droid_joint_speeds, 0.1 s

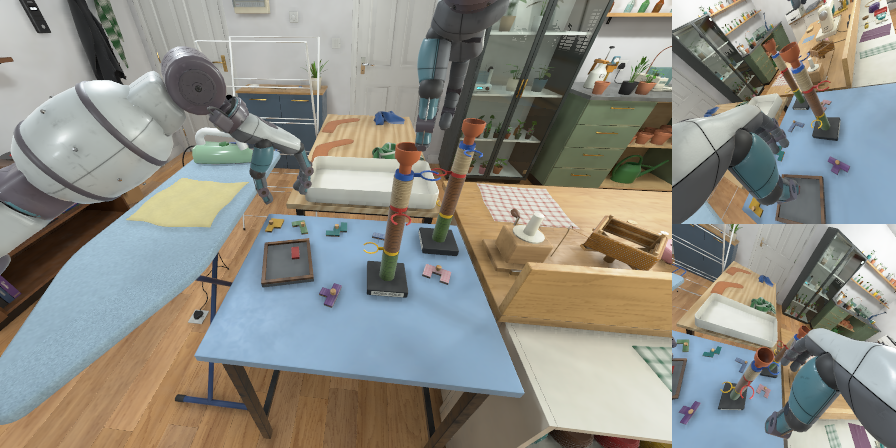R joints 153 29 -98 110 -95 88 -91, 670 13 1255, -1 0 -100, 99 -17 -1, 90, tips 21 3 153, 34 113 155, 9 113 155. L joints 85 63 -37 116 81 -80 9, 672 290 1089, -1 0 -100, -81 58 1, 58, tips 22 -19 153, 33 -98 154, 9 -97 154. Torso joints 422. Head 18 38. Camera 224 26 1388, 75 24 -61, 31 -95 0

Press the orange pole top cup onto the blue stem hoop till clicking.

done
